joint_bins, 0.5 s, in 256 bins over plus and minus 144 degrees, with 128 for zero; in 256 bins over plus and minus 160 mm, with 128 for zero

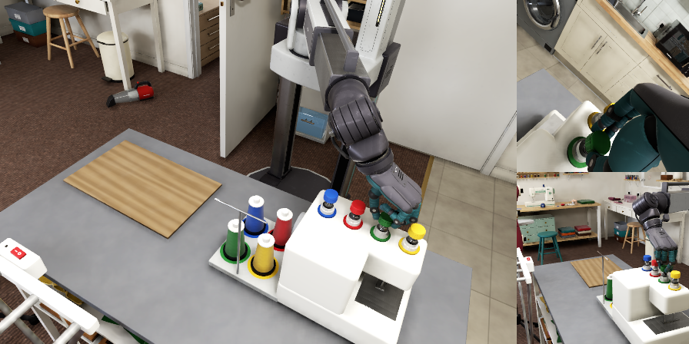R joints -32 93 243 35 -80 -72, 629 490 273, 1 1 -100, -19 98 0, 21, tips 14 26 122, 24 62 123, 6 63 123, -8 30 73, -17 31 64. Torso joints 694. Base. Camera 1201 523 798, -65 -39 -65, -56 82 6

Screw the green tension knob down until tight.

123 128 76 105 147 177 17 129 132 126 127 127 128 128 127 127 128 127 123 129 128 125 128 128 128 128
